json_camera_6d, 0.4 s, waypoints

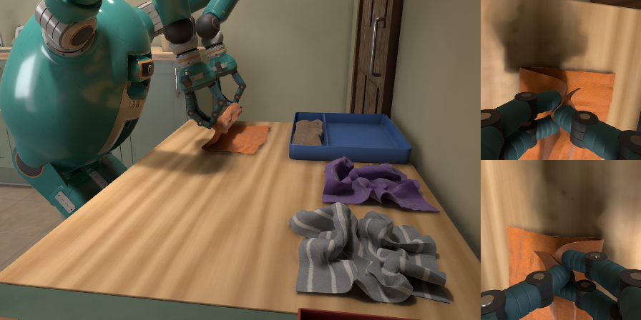R -70 -98 1026, 33 91 26, -93 26 25, 0, tips 0 -1 141, 12 9 146, -12 -1 142. L -19 -176 1247, 33 91 26, 93 -26 -26, 0, tips 0 3 141, 12 -8 145, -12 -8 145. Base. Camera 318, -1 -95 -32
{"right": {"position": [-0.070, -0.098, 1.026], "rotation": [-0.162, 0.322, -0.933, -0.931, 0.262, 0.253], "gripper": 0.000, "thumb": [0.000, -0.001, 0.141], "index": [0.012, 0.009, 0.146], "middle": [-0.012, -0.001, 0.142]}, "left": {"position": [-0.019, -0.176, 1.247], "rotation": [0.165, -0.326, 0.931, 0.930, -0.264, -0.257], "gripper": 0.000, "thumb": [0.000, 0.003, 0.141], "index": [0.012, -0.008, 0.145], "middle": [-0.012, -0.008, 0.145]}, "base": [0.000, 0.000, 0.000]}

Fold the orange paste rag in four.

{"right": {"position": [-0.040, -0.087, 1.023], "rotation": [-0.162, 0.322, -0.933, -0.874, 0.391, 0.287], "gripper": 0.000, "thumb": [0.000, 0.019, 0.127], "index": [0.012, -0.015, 0.133], "middle": [-0.012, -0.013, 0.135]}, "left": {"position": [0.015, -0.164, 1.242], "rotation": [0.165, -0.319, 0.933, 0.870, -0.399, -0.290], "gripper": 0.000, "thumb": [0.000, -0.018, 0.128], "index": [0.012, 0.013, 0.134], "middle": [-0.012, 0.013, 0.134]}, "base": [0.000, 0.000, 0.000]}
